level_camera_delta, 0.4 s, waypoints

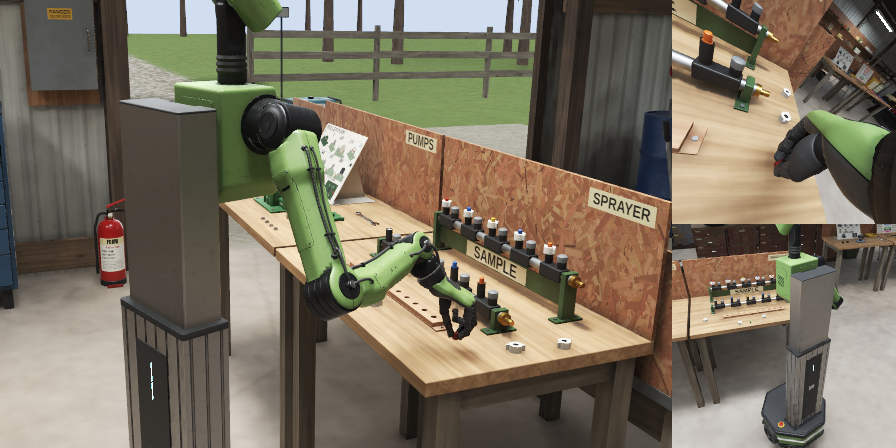R 283 693 1621, 0 100 0, 100 0 -5, 4, tips 15 38 125, 23 56 125, 7 57 127, -10 42 60. Base. Camera 743, 0 27 96, 100 -2 0

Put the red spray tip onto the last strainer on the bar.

R501500502500500500497t499507498i499498499m500494497r500500500 B507501582
